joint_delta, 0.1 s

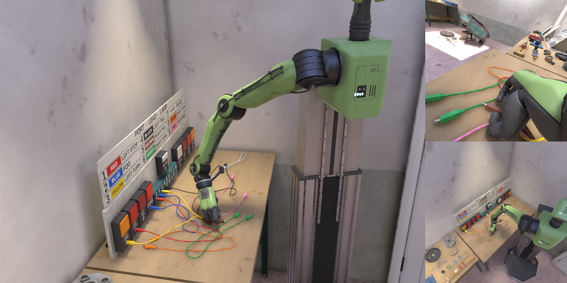R joints -56 40 50 51 60, -25 -468 8, 10 31 -95, 98 -20 4, 13, tips 17 28 106, 18 67 108, 6 43 74, -10 40 66. Torso joints 883. Base. Camera 1236 -632 877, -92 11 -39, 14 99 -4

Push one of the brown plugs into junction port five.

R514489492483490499t500500500i500500500m500500500r500500500 B500500500
